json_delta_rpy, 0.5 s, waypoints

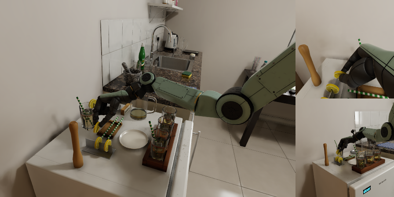R 725 -49 109, 13 62 -77, 99 -6 12, 0, tips 20 46 148, 22 68 150, 8 53 77, -14 51 69. Camera 407 459 527, 22 -87 -45, -95 -29 9

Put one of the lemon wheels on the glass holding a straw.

{"arm": {"position": {"x": -19.6, "y": -13.6, "z": 16.8}, "rotation": {"roll": -1.7, "pitch": 1.9, "yaw": -5.0}, "thumb": {"thumb_x": 0.2, "thumb_y": 6.2, "thumb_z": -1.7}, "index": {"index_x": 1.0, "index_y": -6.4, "index_z": -2.0}, "middle": {"middle_x": 0.0, "middle_y": 0.0, "middle_z": -0.2}, "ring": {"ring_x": 0.0, "ring_y": -0.8, "ring_z": 0.5}}}
